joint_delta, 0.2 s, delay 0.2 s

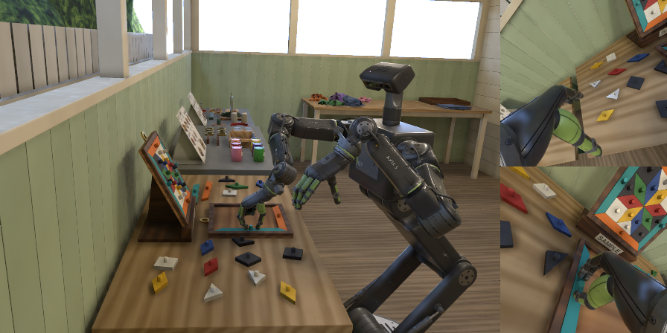R joints 97 7 -114 91 59 -77 110, 528 4 36, 1 -2 -100, 95 -30 1, 25, tips 15 25 125, 24 65 125, 7 66 125, -10 41 65, -22 40 59. L joints 56 64 -16 111 69 -103 26, 453 379 259, 0 0 -100, -100 0 0, 96, tips 15 12 123, 21 -106 124, 4 -106 125, -13 -107 122, -28 -104 102. Torso joints 355. Base. Camera 915 1416 666, -25 -93 -27, -97 25 3

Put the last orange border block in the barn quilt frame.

R539548524540522493455507t500498500i500505500m500504500r500499500l500499501 L501499499501500499501500 B500500500
